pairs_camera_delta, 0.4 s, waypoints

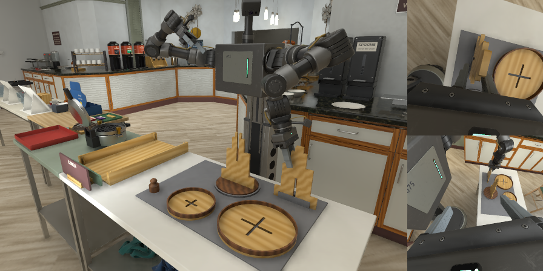R -31 -450 1308, 59 75 -30, -47 1 -88, 110. L 317 99 921, 27 96 11, -65 27 -71, 28. Base. Camera 561, -2 -94 -33

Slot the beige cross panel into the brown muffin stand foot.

R: position x=+0 y=+0 z=+0 | L: position x=+1 y=+3 z=+0 rotation rx=-0.3 ry=+0.1 rz=+0.5 | base forward=+0 left=+0 turn_left=+0.0
